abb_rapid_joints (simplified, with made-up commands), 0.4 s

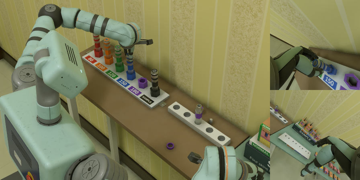R joints 129 134 -83 118 139 -107 47, 316 -471 329, 0 0 -100, 100 0 0, 81, tips 13 -10 103, 18 89 104, 3 90 105. L joints 96 74 -87 105 108 -120 162, 528 338 124, 0 0 -100, -36 -93 0, 31, tips 13 -17 104, 21 -61 105, 5 -61 105. Torso joints 224. Base. Camera -212 -875 1237, 39 63 -67, 82 -57 -5
T_ROB_R: MoveAbsJ [128.8,134.4,-83.1,117.7,139.1,-106.6,46.6], v10, fine, tool0;
T_ROB_R: g_MoveTo 80.6;
T_ROB_R: Set_thumb [12.6,-10.3,103.3];
T_ROB_R: Set_index [17.8,89.0,104.3];
T_ROB_R: Set_middle [3.4,89.6,105.3];
T_ROB_L: MoveAbsJ [96.0,73.5,-87.2,105.4,108.4,-119.6,161.6], v10, fine, tool0;
T_ROB_L: g_MoveTo 31.3;
T_ROB_L: Set_thumb [12.6,-17.4,104.4];
T_ROB_L: Set_index [20.5,-61.3,105.3];
T_ROB_L: Set_middle [5.2,-61.3,105.3];
Set_torso [224.2];
Set_base [0.0,0.0,0.0];

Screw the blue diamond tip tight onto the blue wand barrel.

T_ROB_L: MoveAbsJ [95.2,74.0,-86.4,106.1,106.9,-118.5,159.1], v10, fine, tool0;
T_ROB_L: g_MoveTo 17.4;
T_ROB_L: Set_thumb [12.6,-22.4,104.4];
T_ROB_L: Set_index [19.5,-53.3,105.3];
T_ROB_L: Set_middle [5.2,-53.3,105.3];
Set_base [0.1,-0.1,0.0];
